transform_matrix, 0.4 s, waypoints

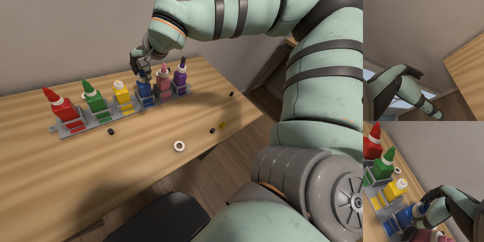R 557 -167 121, 0 -2 -100, 96 27 0, 41, tips 13 14 104, 18 66 105, 3 68 105. L 441 388 284, 0 0 -100, -95 -30 0, 81, tips 13 10 103, 18 -89 104, 3 -90 105. Base. Camera 216 -46 406, 38 -41 -83, -53 -83 17
right matrix: -0.268 0.963 0.002 0.557 0.963 0.268 -0.016 -0.167 -0.016 -0.003 -1.000 0.121; gripper: 0.041; thumb: 0.013 0.014 0.104; index: 0.018 0.066 0.105; middle: 0.003 0.068 0.105
left matrix: 0.297 -0.955 -0.001 0.441 -0.955 -0.297 0.004 0.388 -0.004 -0.001 -1.000 0.284; gripper: 0.081; thumb: 0.013 0.010 0.103; index: 0.018 -0.089 0.104; middle: 0.003 -0.090 0.105
base: 0.000 0.000 0.000

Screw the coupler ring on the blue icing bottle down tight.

right matrix: -0.586 0.810 0.001 0.559 0.810 0.586 -0.003 -0.169 -0.004 -0.001 -1.000 0.121; thumb: 0.013 0.013 0.104; index: 0.018 0.067 0.105; middle: 0.003 0.066 0.105
left matrix: 0.298 -0.955 -0.001 0.441 -0.955 -0.298 0.005 0.388 -0.005 -0.001 -1.000 0.285
